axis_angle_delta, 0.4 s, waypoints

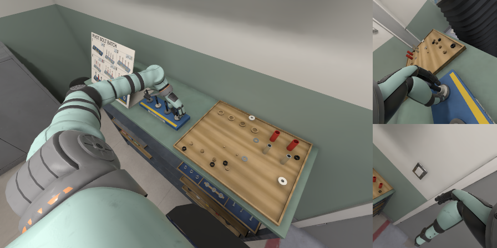R 405 -351 507, 0 0 -100, 100 0 0, 81, tips 13 -10 103, 18 89 104, 3 90 105. L 429 428 46, 0 0 -100, -14 99 0, 18, tips 11 -23 105, 20 -55 105, 5 -51 105. Base. Head 40 47. Camera 99 52 581, 45 44 -77, 64 -76 -6

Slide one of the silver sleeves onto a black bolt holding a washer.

right position: 0.0 -0.1 0.0; rotation: 0.60 -0.80 -0.07 0.1
left position: 0.0 0.0 0.0; gripper: 2.8; thumb: 0.1 0.3 0.0; index: 0.0 -0.4 0.0; middle: 0.0 -0.7 0.0
base: 0.0 -0.1 0.0
